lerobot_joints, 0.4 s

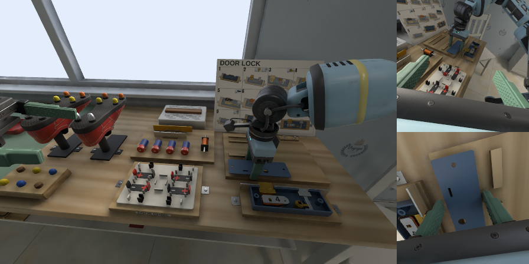R joints -21 139 49 106 -70 68 -21, 522 -249 34, 0 0 -100, 95 -30 0, 66. L joints 86 39 -12 107 -63 83 -31, 495 168 250, 1 -96 -26, -100 -1 1, 110. Torso joints 262. Base. Camera 242 -19 398, 79 -18 -59, -22 -98 0
{"right_j1.pos": -20.6, "right_j2.pos": 138.5, "right_j3.pos": 48.6, "right_j4.pos": 105.7, "right_j5.pos": -69.6, "right_j6.pos": 67.9, "right_j7.pos": -21.5, "right_grip.pos": 60, "left_j1.pos": 86.1, "left_j2.pos": 38.8, "left_j3.pos": -12.1, "left_j4.pos": 106.7, "left_j5.pos": -62.9, "left_j6.pos": 82.9, "left_j7.pos": -31.2, "left_grip.pos": 100, "t1.pos": 262.3, "forward.pos": 0.0, "left.pos": 0.0, "turn_left.pos": 0.0}

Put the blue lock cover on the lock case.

{"right_j1.pos": -24.2, "right_j2.pos": 140.3, "right_j3.pos": 53.3, "right_j4.pos": 104.1, "right_j5.pos": -70.8, "right_j6.pos": 69.7, "right_j7.pos": -19.1, "right_grip.pos": 60, "left_j1.pos": 86.0, "left_j2.pos": 38.8, "left_j3.pos": -12.1, "left_j4.pos": 106.8, "left_j5.pos": -62.9, "left_j6.pos": 82.9, "left_j7.pos": -31.3, "left_grip.pos": 100, "t1.pos": 263.0, "forward.pos": -0.1, "left.pos": -0.1, "turn_left.pos": 0.0}
